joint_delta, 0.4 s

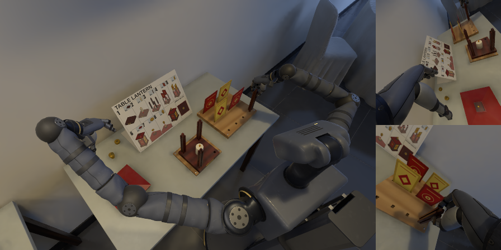R joints 102 74 -83 111 84 -72 26, 520 -329 997, -1 0 -100, 98 22 -1, 6, tips 15 32 124, 16 62 125, 7 45 63, -10 42 57, -22 42 51. L joints 106 54 -53 42 94 -113 -55, 540 490 1146, 0 0 -100, -58 82 0, 96, tips 15 12 123, 21 -106 124, 4 -106 125, -13 -107 122, -28 -104 102. Torso joints 583. Base. Camera 8 435 1795, 52 -32 -79, -53 -85 0

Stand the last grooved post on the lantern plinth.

R511431522602460446680494t501510497i501491497m500500500r499500500l501499501 B500500500
